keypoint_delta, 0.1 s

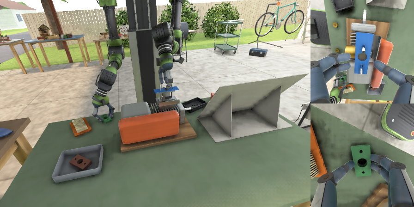R -321 514 722, 0 100 0, 75 0 67, 34, tips 0 -26 145, 12 26 147, -12 26 146. L 34 306 659, -2 100 -1, 21 -1 -98, 48, tips 0 33 130, 12 -32 131, -12 -32 130. Base. Camera 532, -3 52 86, 100 6 0

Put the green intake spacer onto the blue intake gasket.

R500500500511499510489500491t500515495i500486496m500487497 L500489500499500505501499496t500500500i500500501m500500500 B500500500
